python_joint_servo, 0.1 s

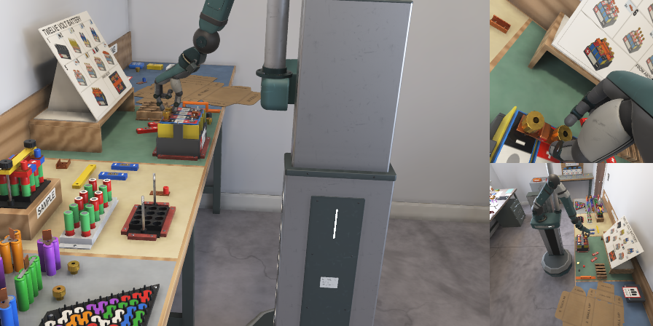R joints -74 35 125 -18 -1, 184 479 954, 1 0 -100, 27 96 1, 14, tips 16 26 125, 15 66 125, 7 44 73. Torso joints 746. Base. Camera -1415 192 1431, 93 3 -37, 5 -100 4
arm.servo_j([-1.288, 0.619, 2.186, -0.316, -0.014])
arm.gripper.move(0.014)
arm.move_thumb(0.016, 0.026, 0.125)
arm.move_index(0.015, 0.066, 0.125)
arm.move_middle(0.007, 0.044, 0.073)
torso.move(0.746)
base.move(0.000, 0.000, 0.000)

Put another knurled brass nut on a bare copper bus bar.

arm.servo_j([-1.286, 0.602, 2.191, -0.304, -0.016])
arm.gripper.move(0.018)
arm.move_thumb(0.015, 0.022, 0.124)
arm.move_index(0.015, 0.071, 0.125)
arm.move_middle(0.006, 0.044, 0.075)
